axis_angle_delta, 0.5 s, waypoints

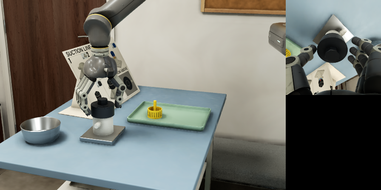R 749 120 969, 0 0 -100, 88 48 0, 94, tips 0 -60 176, 30 57 178, 0 57 178, -30 58 178. Base. Camera 495 1315 1394, 9 -95 -31, -100 -9 1

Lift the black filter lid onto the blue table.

position: -0.1 -0.2 0.0; rotation: -0.01 0.00 -1.00 61.8; gripper: 9.3; thumb: 0.0 0.0 0.0; index: 0.0 0.0 0.0; middle: 0.0 0.0 0.0; ring: 0.0 0.0 0.0
base: 0.0 0.0 0.0
